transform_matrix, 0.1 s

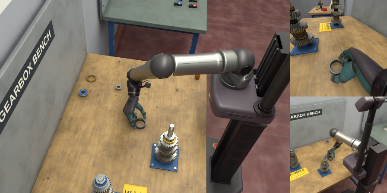R 460 105 21, -50 29 -82, 51 86 0, 46, tips 15 5 125, 15 88 126, 6 43 74, -10 40 66, -21 39 59. Base. Camera 389 967 1236, 4 -65 -76, -99 -14 6
matrix: -0.705 0.506 -0.497 0.460 0.415 0.863 0.289 0.105 0.575 -0.003 -0.818 0.021; gripper: 0.046; thumb: 0.015 0.005 0.125; index: 0.015 0.088 0.126; middle: 0.006 0.043 0.074; ring: -0.010 0.040 0.066; little: -0.021 0.039 0.059
base: 0.000 0.000 0.000

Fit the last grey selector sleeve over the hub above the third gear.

matrix: -0.706 0.506 -0.496 0.457 0.416 0.862 0.289 0.106 0.574 -0.003 -0.819 0.016; gripper: 0.041; thumb: 0.015 0.009 0.125; index: 0.015 0.084 0.126
